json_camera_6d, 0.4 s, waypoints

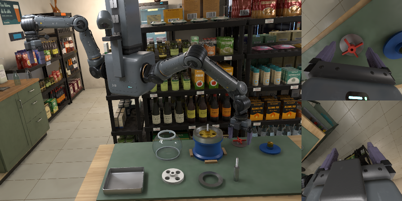R -672 -231 1395, 7 94 34, -85 -12 51, 94. L 490 212 1296, 8 94 34, 71 19 -68, 94. Base. Camera 716, -7 -94 -34
{"right": {"position": [-0.672, -0.231, 1.395], "rotation": [-0.519, 0.325, -0.791, -0.852, -0.118, 0.511], "gripper": 0.094}, "left": {"position": [0.490, 0.212, 1.296], "rotation": [0.700, -0.295, 0.651, 0.710, 0.189, -0.678], "gripper": 0.094}, "base": [0.000, 0.000, 0.000]}

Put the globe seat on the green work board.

{"right": {"position": [-0.672, -0.231, 1.395], "rotation": [-0.519, 0.325, -0.791, -0.852, -0.118, 0.511], "gripper": 0.094}, "left": {"position": [0.455, 0.150, 1.262], "rotation": [0.700, -0.295, 0.651, 0.710, 0.190, -0.678], "gripper": 0.055}, "base": [0.000, 0.000, 0.000]}
